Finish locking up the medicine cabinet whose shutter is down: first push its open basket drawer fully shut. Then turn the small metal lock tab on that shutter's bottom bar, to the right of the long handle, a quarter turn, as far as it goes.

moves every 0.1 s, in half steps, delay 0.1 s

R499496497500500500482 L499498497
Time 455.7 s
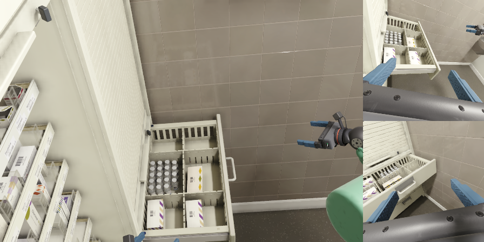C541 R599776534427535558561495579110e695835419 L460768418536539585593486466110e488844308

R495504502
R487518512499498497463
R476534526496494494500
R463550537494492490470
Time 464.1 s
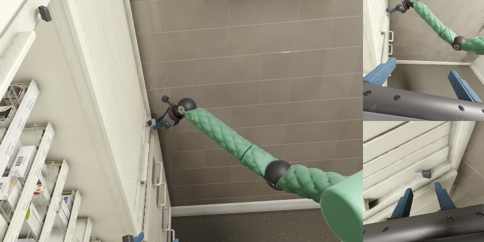C541 R446807597426562527534500594067e576799496 L460768418536539585593486466110e489844308

R579466464503500508540e564552488
R576468465503498508524e560544488
R564474472502498505500
R547478479500500504500
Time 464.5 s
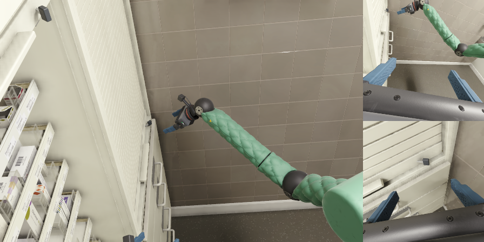C541 R462801590423558528534499594110e591810493 L460768418536539585593486466110e489844308

R528486485
hold
R502496496
hold
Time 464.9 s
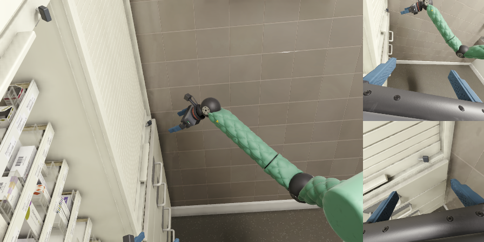C541 R466799589423557528534500594110e595812492 L460768419536539585593486466110e489844308

hold
R502496496
R502496496502500501500
R503494495
hold
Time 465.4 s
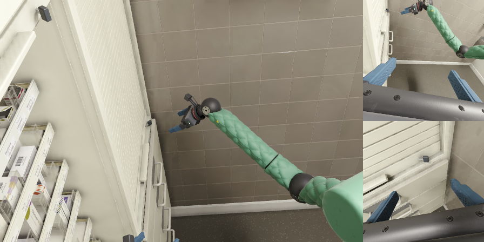C541 R466799589422556528534500594110e595812492 L460768418536539585593486466110e489844308

hold
R501496498
hold
hold
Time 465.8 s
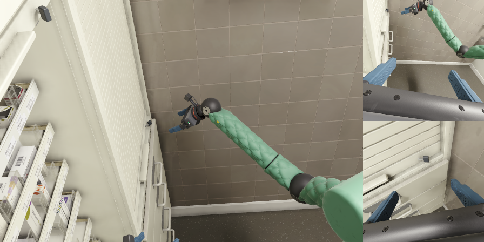C541 R466799588422556528534500594110e595812492 L460768418536539585593486466110e489844308

hold
hold
hold
hold
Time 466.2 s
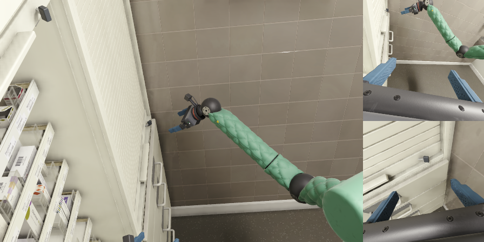C541 R466799588422556528534500594110e595812492 L460768418536539585593486466110e489844308

done
